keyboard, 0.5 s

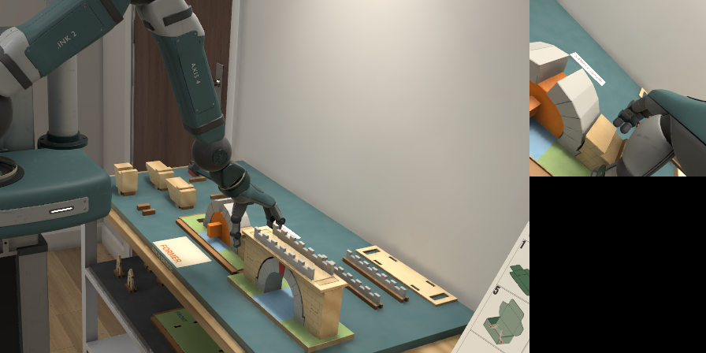R 24 654 1403, 2 100 -1, 85 -1 52, 61, tips 15 9 124, 21 85 125, 4 85 125. Base. Camera 732, 2 35 94, 100 -7 0

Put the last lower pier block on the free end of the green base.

> a2 r56 s6 i6 e20 j14
